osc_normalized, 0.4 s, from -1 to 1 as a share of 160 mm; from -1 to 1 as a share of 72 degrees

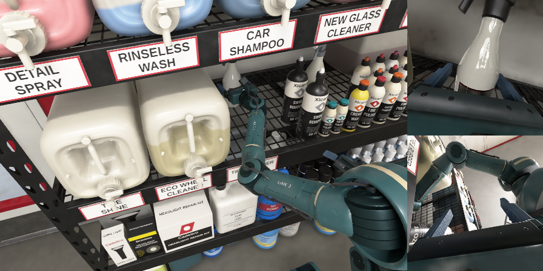R 299 40 935, -9 76 65, -99 -15 4, 110. L 783 228 1015, 99 13 1, 13 -99 1, 100. Camera -114 564 1552, 74 -16 -65, -27 -96 -7

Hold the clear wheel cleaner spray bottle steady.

[0.000, 0.000, 0.000, 0.000, 0.000, 0.000, -1.00, 0.002, -0.001, 0.002, 0.000, 0.000, 0.000, -0.06]
